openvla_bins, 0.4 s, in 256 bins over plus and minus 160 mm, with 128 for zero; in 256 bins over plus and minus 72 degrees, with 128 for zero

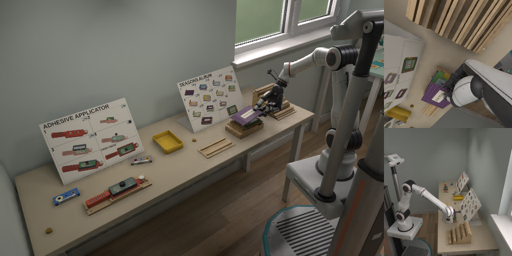R 368 -103 1643, -83 51 -22, 31 75 59, 0, tips 17 57 176, 30 74 178, 6 76 177, -14 61 79, -31 59 72. Base. Camera 924, -4 -84 -54

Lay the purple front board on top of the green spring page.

127 130 128 128 128 127 0 128 128 128 128 128 128 128 128 128 128 128 128 128 128 128 128 128 128
